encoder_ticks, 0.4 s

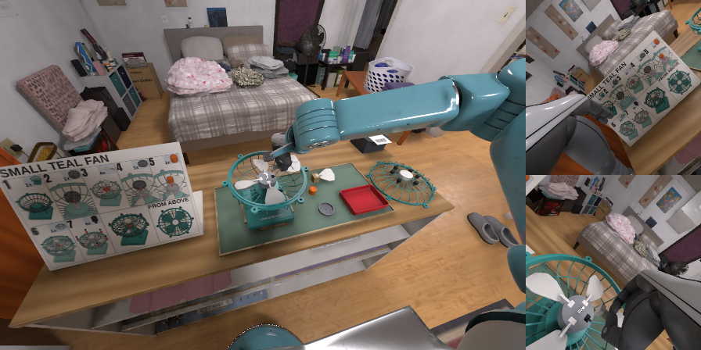R joints 115 45 -107 123 55 -72 86, 510 -159 204, 5 0 -100, 100 1 5, 0, tips 17 39 106, 19 53 108, 7 43 66. L joints -5 64 69 138 90 -111 25, 300 427 317, 0 0 -100, -100 0 0, 96, tips 15 12 123, 21 -106 124, 4 -106 125. Torso joints 272. Base. Head -14 46. Camera 160 -20 548, 68 -17 -72, -25 -97 0
3351,2556,827,3449,2677,1224,3026,0,17,39,106,19,53,108,7,43,66,1988,2775,2830,3613,3067,780,2327,96,15,12,123,21,-106,124,4,-106,125,272,0,0,2048,1885,2569

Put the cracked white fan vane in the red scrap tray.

3361,2608,809,3467,2679,1246,2999,0,18,41,104,19,51,106,6,43,66,1985,2770,2827,3617,3062,781,2325,96,15,12,123,21,-106,124,4,-106,125,274,0,0,2048,1885,2569
